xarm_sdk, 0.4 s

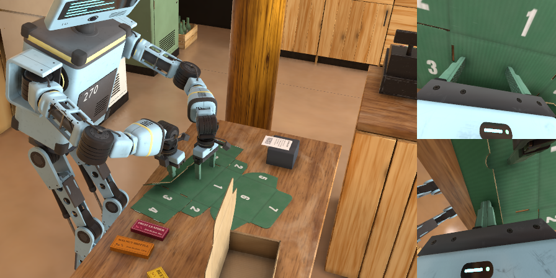R 440 -62 41, 3 18 -98, 98 -19 -1, 0. L 533 48 15, 1 0 -100, -19 -98 0, 90. Base. Camera 1094 -1428 1148, -30 79 -53, 93 37 4
right.set_servo_cartesian([440.5, -61.8, 41.1, -179.4, -10.5, 78.9])
right.set_gripper_position(0)
left.set_servo_cartesian([532.5, 48.3, 14.9, 180.0, -0.6, -11.2])
left.set_gripper_position(693)
base.move(0.0, 0.0, 0.0)

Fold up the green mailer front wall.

right.set_servo_cartesian([446.4, -64.1, 24.7, -179.9, -10.3, 78.8])
right.set_gripper_position(4)
left.set_servo_cartesian([530.7, 49.1, 5.9, 180.0, 0.2, -11.5])
left.set_gripper_position(695)
base.move(0.1, 0.0, 0.0)
